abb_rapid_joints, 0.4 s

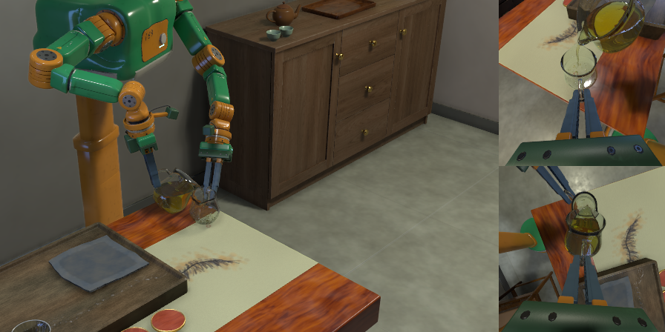R joints -41 88 26 111 -93 67 -28, 310 -326 148, 13 13 -98, 74 -68 1, 8. L joints 46 -10 -79 45 -112 33 -35, 379 -179 46, 16 -66 -74, -98 -22 -2, 8. Torso joints 858. Camera 1130 -1631 1002, -36 81 -47, 91 41 1
T_ROB_R: MoveAbsJ [-41.1,87.9,26.1,111.2,-92.6,67.1,-28.0], vmax, fine, tool0;
T_ROB_R: g_MoveTo 8.2;
T_ROB_L: MoveAbsJ [45.9,-10.1,-78.6,44.8,-111.7,33.3,-35.1], vmax, fine, tool0;
T_ROB_L: g_MoveTo 8.0;
Set_torso [857.8];

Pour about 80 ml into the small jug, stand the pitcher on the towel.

T_ROB_R: MoveAbsJ [-41.2,91.1,25.5,111.4,-91.6,66.9,-26.0], vmax, fine, tool0;
T_ROB_R: g_MoveTo 0.0;
T_ROB_L: MoveAbsJ [45.8,-9.8,-78.7,45.3,-111.8,33.2,-34.9], vmax, fine, tool0;
T_ROB_L: g_MoveTo 0.0;
